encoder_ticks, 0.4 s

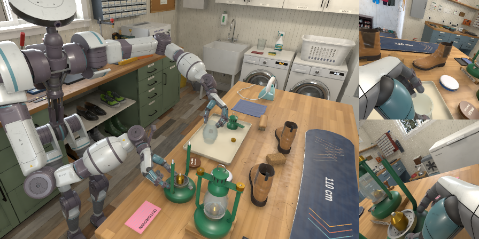R joints 47 8 -59 106 -37 -96 140, 697 99 54, 82 32 -48, 36 -93 0, 32, tips 28 22 153, 26 94 155, 9 54 91. L joints 110 93 -109 102 132 -25 3, 622 513 125, 14 -69 -71, -98 -20 0, 48, tips 22 -22 153, 34 -90 155, 9 -90 155. Torso joints 509. Base. Camera 1193 -442 772, -56 66 -50, 75 66 4
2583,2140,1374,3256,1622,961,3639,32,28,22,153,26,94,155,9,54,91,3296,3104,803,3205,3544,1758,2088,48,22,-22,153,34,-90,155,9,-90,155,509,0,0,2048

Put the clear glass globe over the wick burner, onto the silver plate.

2580,2138,1380,3247,1638,962,3637,33,21,22,153,22,95,155,9,54,90,3296,3091,855,3254,3395,1754,2270,33,23,-41,150,33,-81,153,8,-80,152,508,0,0,2048
